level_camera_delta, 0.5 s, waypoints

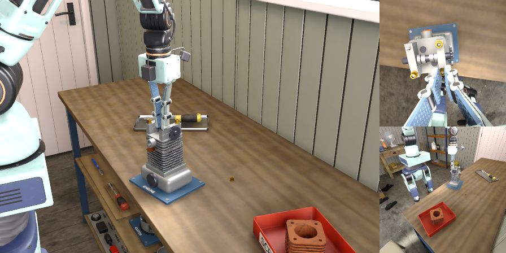R -87 455 1056, 0 100 1, 78 1 -63, 9. Base. Camera 680, -1 41 91, 100 3 0

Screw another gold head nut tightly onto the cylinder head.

R501501499498623501491 B500500500
